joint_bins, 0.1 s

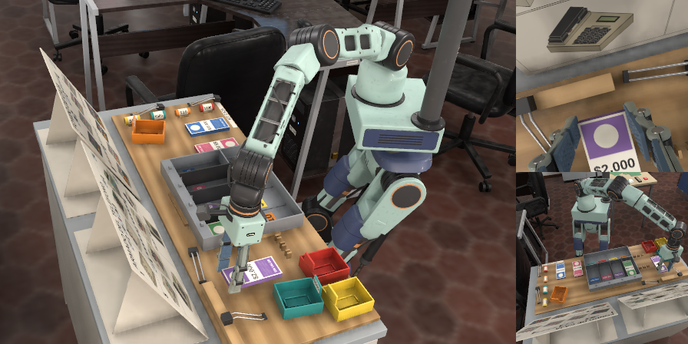R joints -45 68 28 52 -35 60 49, 428 574 72, 12 5 -99, 40 -92 0, 57. Torso joints 384. Base. Camera 454 1570 1103, -6 -80 -60, -100 2 7

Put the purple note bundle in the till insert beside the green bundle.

131 116 128 139 129 127 129 89 128 128 128 128
